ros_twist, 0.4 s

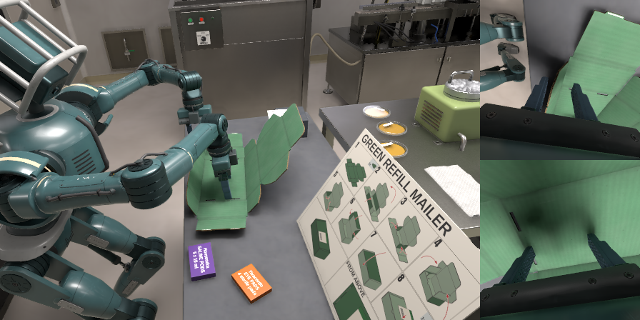R 504 -18 16, 11 0 -99, 2 100 0, 90. L 418 189 57, 5 -19 -98, 100 -4 6, 40. Base. Camera 522 -849 648, 2 84 -55, 100 -6 -5

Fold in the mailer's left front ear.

right_twist: {linear: {x: 0.000, y: 0.000, z: 0.000}, angular: {x: 0.00, y: 0.00, z: 0.00}}
right_gripper: {position: 0.090}
left_twist: {linear: {x: 0.152, y: -0.033, z: -0.003}, angular: {x: 0.00, y: 0.00, z: 0.00}}
left_gripper: {position: 0.040}
cmd_vel: {linear: {x: 0.000, y: 0.000}, angular: {z: 0.000}}
